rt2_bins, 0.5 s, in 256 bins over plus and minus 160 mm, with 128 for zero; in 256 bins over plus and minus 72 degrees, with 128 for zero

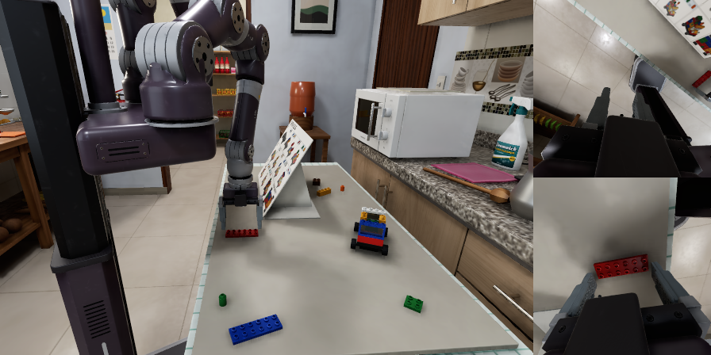R 237 -45 847, 0 1 -100, -90 43 0, 94. L 266 362 1138, 0 0 -100, -2 -100 0, 40. Base. Camera -66 -721 1262, 47 81 -34, 87 -49 1

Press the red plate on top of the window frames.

0 127 126 117 128 128 128 0 128 128 128 128 128 128 147 128 128 128
